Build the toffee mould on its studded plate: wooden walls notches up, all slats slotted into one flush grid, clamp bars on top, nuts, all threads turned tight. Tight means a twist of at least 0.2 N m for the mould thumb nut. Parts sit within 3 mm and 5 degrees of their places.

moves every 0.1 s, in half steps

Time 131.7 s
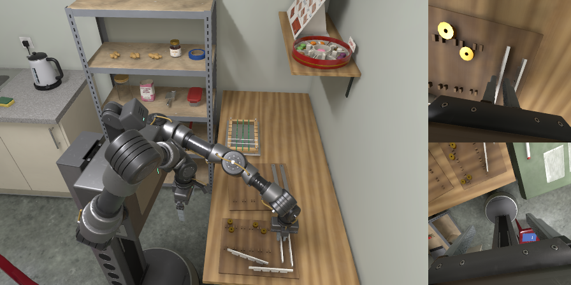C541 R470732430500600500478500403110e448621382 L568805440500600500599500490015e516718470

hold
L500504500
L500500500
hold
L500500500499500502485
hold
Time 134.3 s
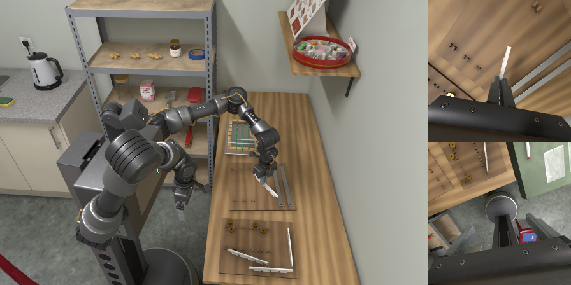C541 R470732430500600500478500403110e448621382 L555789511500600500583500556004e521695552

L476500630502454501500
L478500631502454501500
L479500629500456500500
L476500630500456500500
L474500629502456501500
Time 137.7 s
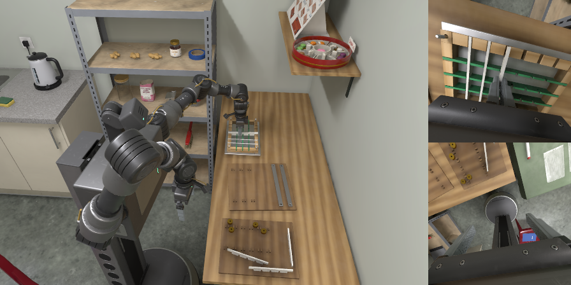C541 R470731430500600500478500403110e448621382 L535798616503600500509500600004e479706599

L500512500
L501512498
L498512499
L498510499
L497506501
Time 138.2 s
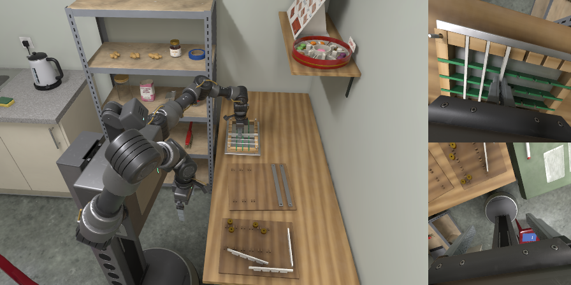C541 R470732430500600500478500403110e448621382 L535801616503600500509500600004e479707599

hold
L500502500
L498504499
L498504499499500502500
L500504500
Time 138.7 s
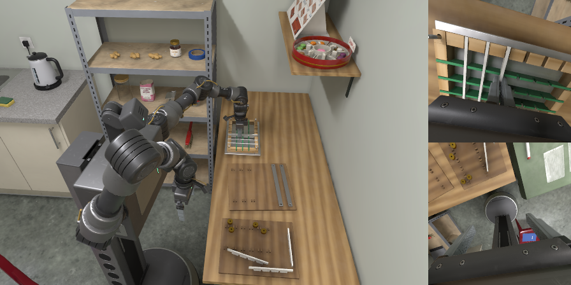C541 R470732430500600500478500403110e448621382 L535802616503600500509500600004e479707598

L502506501501500503500
L500510500502500504500
L501512498
L501512498501500503500
hold
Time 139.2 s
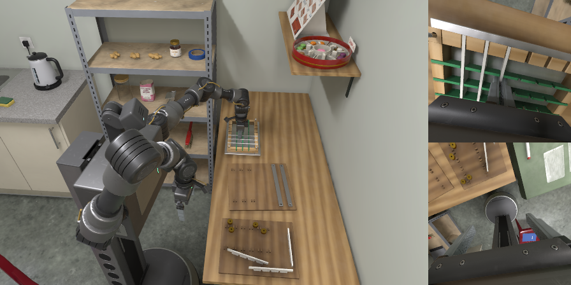C541 R470732430500600500478500403110e448621382 L535805616500600500508500600004e482708597

hold
hold
L500502500499500502511
hold
hold
hold
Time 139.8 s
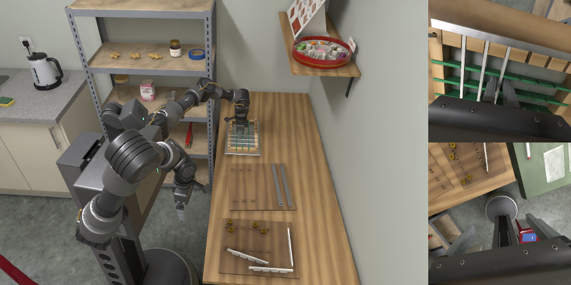C541 R470732430500600500478500403110e448621382 L535805616500600500509500600015e483709596

L500494500
L498468499
L498438499
L500424500
L500426500
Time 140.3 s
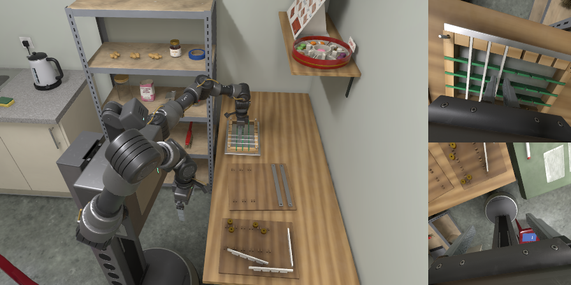C541 R470732430500600500478500403110e448621382 L535795616500600500509500600015e481705598

L500446500
L500466500e496482502
L500484500
hold
hold
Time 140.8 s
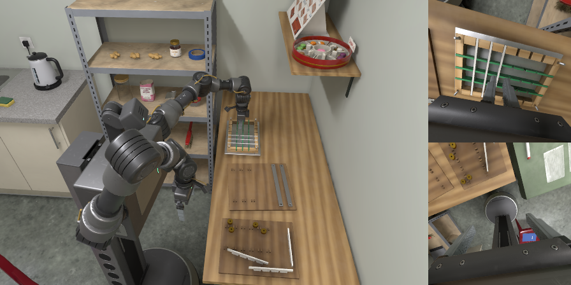C541 R470732430500600500478500403110e448621382 L535787616499600500508500600015e480702598

hold
B500500495
B500500481
L501498498 B500500463
R500500496 L503498495 B500500450
B500500449
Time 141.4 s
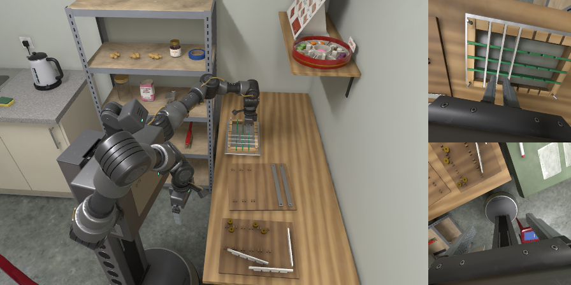C541 R467731424500600500469500405110e442621379 L548787604499600500517500599015e492702591

L500498496 B500500459
B500500478
L497500505
L496502507
hold
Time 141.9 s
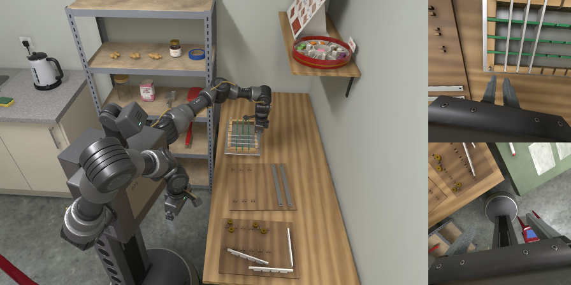C541 R465731419500600500462500408110e435621376 L559787592499600500525500597015e502702584

hold
hold
hold
R499500502 L499500502
hold
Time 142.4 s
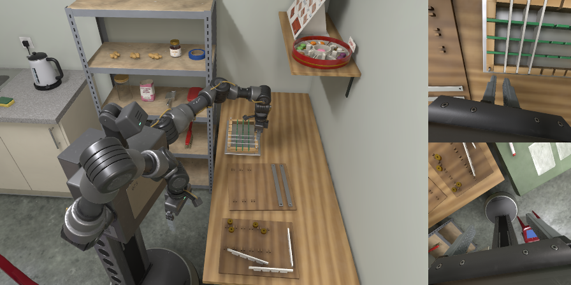C541 R465732419500600500462500407110e436621376 L559787592499600500525500597015e502702584

hold
hold
L503498472501504498500
L506500443500510496500
L511500411498516492500
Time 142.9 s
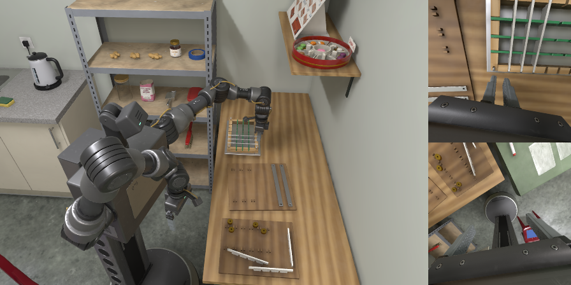C541 R465732419500600500462500407110e436621376 L559787589500600500526500596015e501702584

L512502393496522491500
L515500376497530493500
L514500367498534496500
L515502362498538499500e547484456
L515502362499542502500
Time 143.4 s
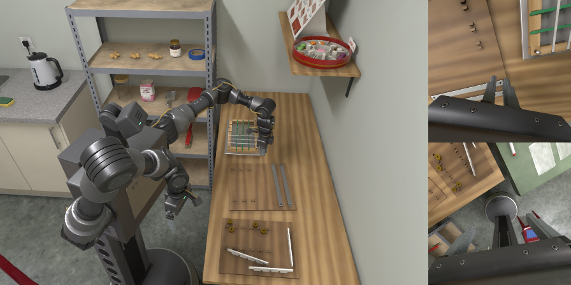C541 R465732419500600500462500407110e436621376 L563788556505600498551499586015e507701580

L514500364501544503500
L511502364502546504500
L513502366501546503500
L514502364501548503500
L513502366502548501500e559490398
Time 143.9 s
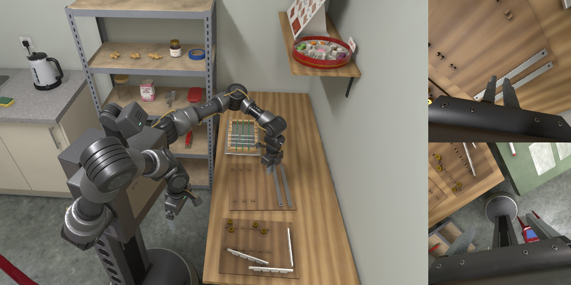C541 R465732419500600500462500407110e436621376 L567788525502600498579500562015e523698560

L514500364502548501500e555486388
L514500367502546501500
L514500364502546501500
L513502366502542501500
L513502366500540500500
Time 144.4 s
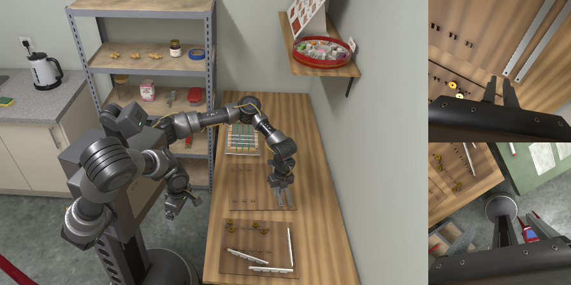C541 R465732419500600500462500407110e436621376 L571788487500600500598500521015e535696530

L514502367500536500500
L514500367500532500500e507500367
L514502364500528500500e497504356
L513504368501522498500e485508354
L513508380501514498500e478522361
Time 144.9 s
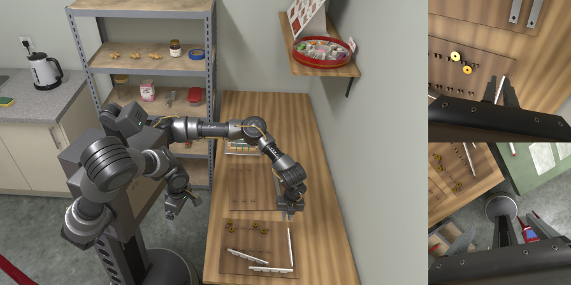C541 R465732419500600500462500407110e436621376 L575789452499600500600501494015e536698494

L511510399
L507516430
L505524452
L505522475
L502518489
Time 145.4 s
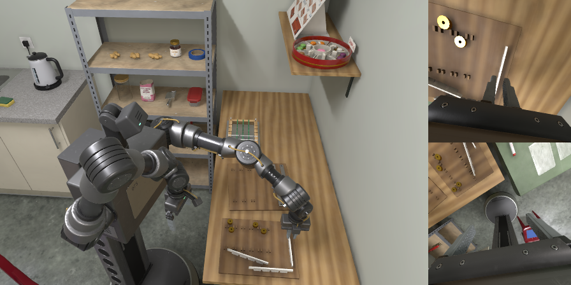C541 R465732419500600500462500407110e435621376 L577794435500600500600500491015e529706471

hold
hold
hold
L500500500
L500504500
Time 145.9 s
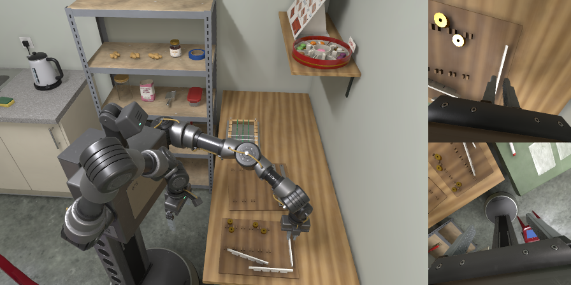C541 R465732419500600500462500407110e435621376 L577795435500600500600500491015e529707471

L500520500
L500536500
L500546500
L502544501
L502534501
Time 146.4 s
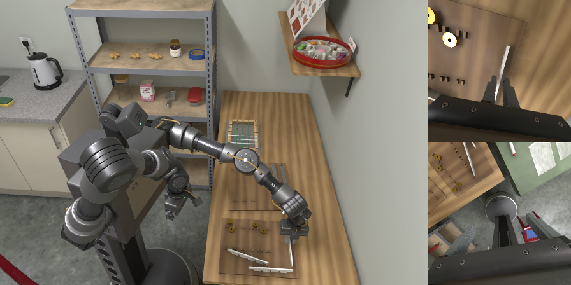C541 R465732419500600500462500407110e435621376 L577803435500600501600500491015e528714468

L501522498
L500510500
hold
hold
hold
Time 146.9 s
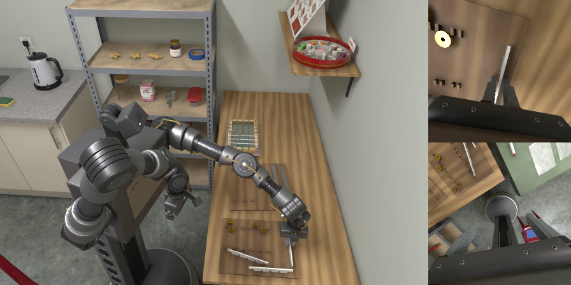C541 R465732419500600500462500407110e435621376 L577806435500600500600500491015e527716467

L500500500500500500485
hold
hold
hold
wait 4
L500484500
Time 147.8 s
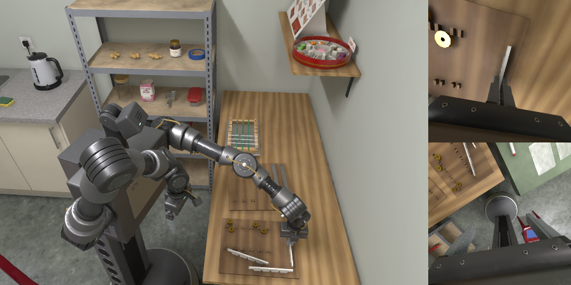C541 R465732419500600500462500407110e435621376 L577806435500600500600500491004e527716467

L500460500
L499436513
L493422531499504502500
L489428566499510502500e540420608
L483454599500518500500
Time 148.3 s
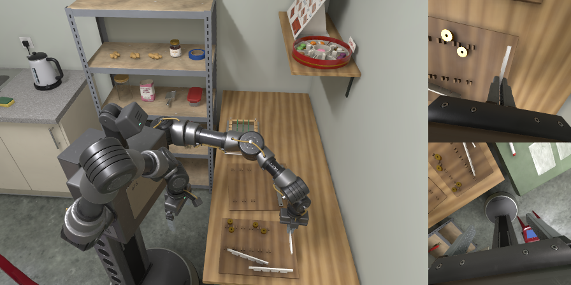C541 R465732419500600500462500407110e436621376 L576790443500600500599500487004e533702481

L479480625500524500500
L478494631499528502500
L478498631499530502500
L477500628501532503500e495478625
L477500628502536501500e487478616
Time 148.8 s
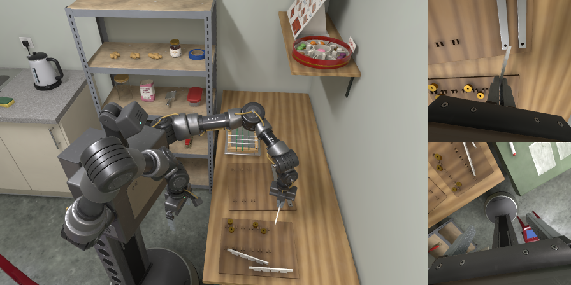C541 R465732419500600500462500407110e436621376 L570789476500600500592500461004e537694518

L478500631502538501500e480482616
L478500631500538500500e474492615
L481500630500540500500e466502615
L479500632500542500500e459510615
L479498629500542500500
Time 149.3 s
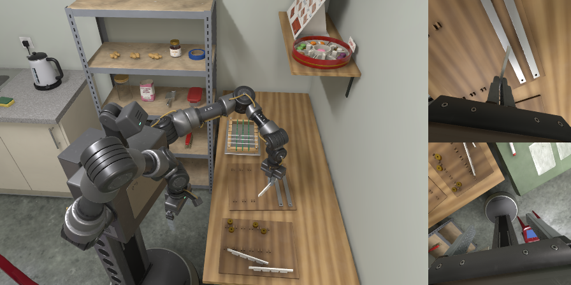C541 R465731419500600500462500407110e436621376 L565789510500600500573499432004e529692548

L478500627502542501500e449514602
L479500629502542501500
L479500629500542500500
L479498629500542500500
L478500631503542499500
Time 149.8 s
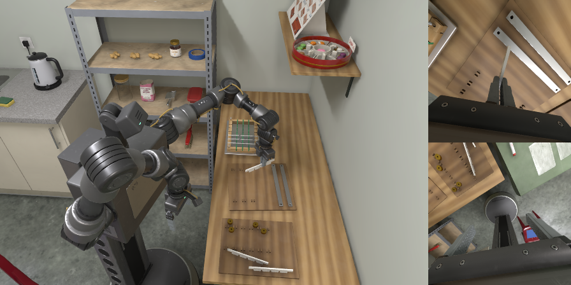C541 R465732419500600500462500407110e436621376 L559789543500600500543500410004e514696572

L479500629501540498500
L480500628500540500500
L480500628500538500500
L480500628502534501500
L479500629503532499500
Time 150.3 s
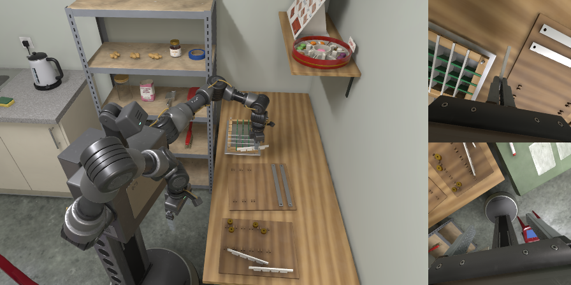C541 R465732419500600500462500407110e436621376 L553789576500600499512499401004e498701587

L479498629503530499500
L479498629501528498500
L479500629500522500500
L482502629502516501500
L482508620
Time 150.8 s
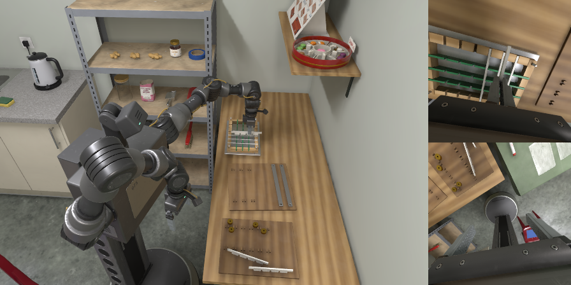C541 R465732419500600500462500407110e436621376 L547789609500600499493499400004e492704591

L487516604503504499500
L491522578
L495528551e529522478
L498530527e521526484
L498524511e510520492
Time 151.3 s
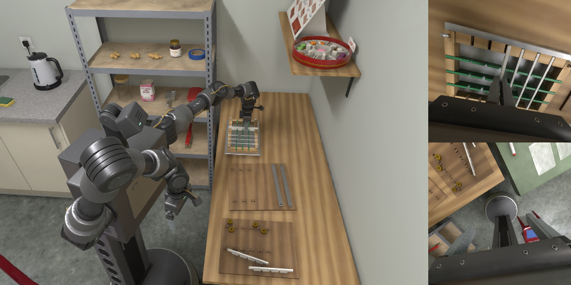C541 R465732419500600500462500407110e436621376 L545796624500600500492500400004e499708586

L501514503
hold
hold
hold
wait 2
L498502499501500503500
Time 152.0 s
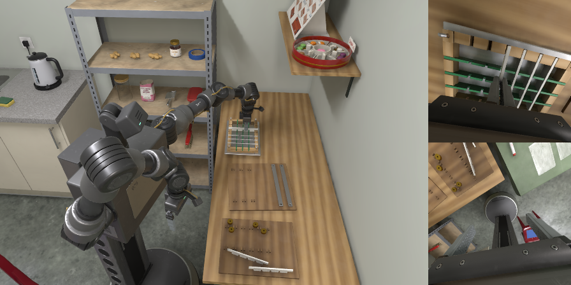C541 R465732419500600500462500407110e436621376 L545797624500600500492500400004e499709586

L499504497501500505500
L501508498
L501510498501500503500
L498512499
L498512499
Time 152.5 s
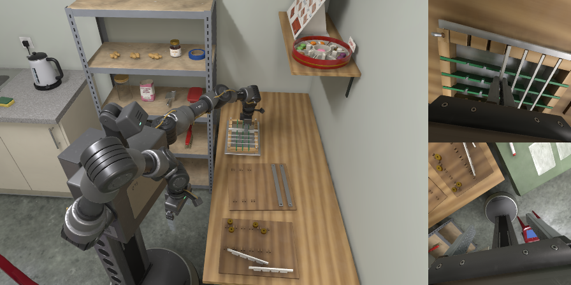C541 R465732419500600500462500407110e436621376 L545800624497600500492500400004e502711583

L499510502
L500510500
L500508500
L501506498
hold
